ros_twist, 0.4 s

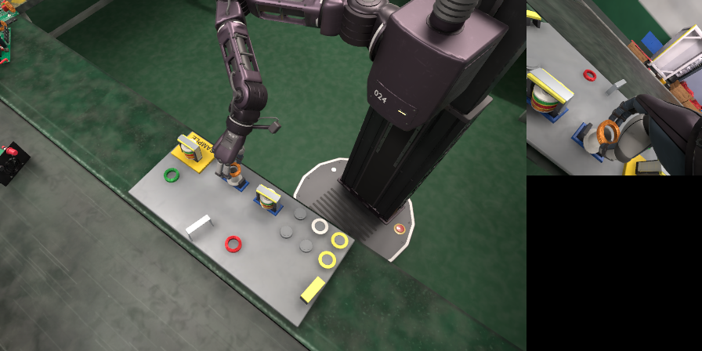R 440 -190 836, -1 -1 -100, 98 22 -1, 35, tips 12 16 104, 20 63 105, 5 64 105, -8 35 47, -18 35 43. Base. Camera 675 208 1617, -31 -37 -87, -76 65 0

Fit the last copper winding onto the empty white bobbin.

twist: {linear: {x: 0.000, y: 0.000, z: -0.035}, angular: {x: -0.02, y: 0.01, z: -0.02}}
gripper: {position: 0.020}
thumb: {thumb_x: 0.000, thumb_y: 0.000, thumb_z: 0.000}
index: {index_x: 0.000, index_y: 0.000, index_z: 0.000}
middle: {middle_x: 0.000, middle_y: 0.000, middle_z: 0.000}
ring: {ring_x: 0.000, ring_y: 0.000, ring_z: 0.000}
little: {little_x: 0.000, little_y: 0.000, little_z: 0.000}
cmd_vel: {linear: {x: 0.000, y: 0.000}, angular: {z: 0.000}}
